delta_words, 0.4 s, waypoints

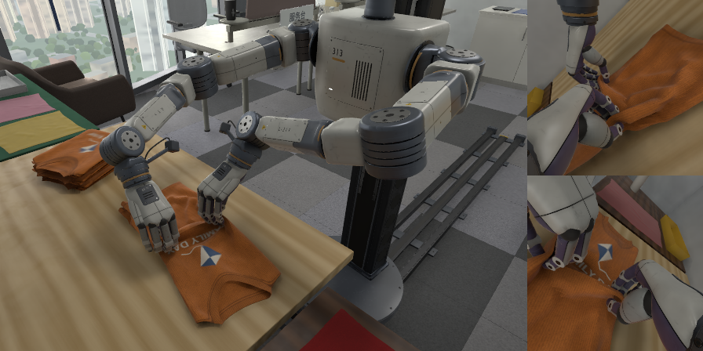R -214 555 588, 2 100 -2, 62 -3 -78, 5, tips 16 42 122, 21 62 125, 4 62 125, -12 58 122, -27 60 109. L -115 549 669, -4 100 -3, 78 5 62, 1, tips 16 -42 122, 21 -59 125, 4 -59 124, -12 -55 122, -27 -57 109. Base. Camera 1387, 0 55 84, 100 0 0

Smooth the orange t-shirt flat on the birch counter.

R up 19 near 1 close 5t501509497i500493498m500497499r500500500l500499500 L up 23 tipnear 1 tipleft 1 close 1t500490496i500508497m500502499r500500499l500499500 B500500500
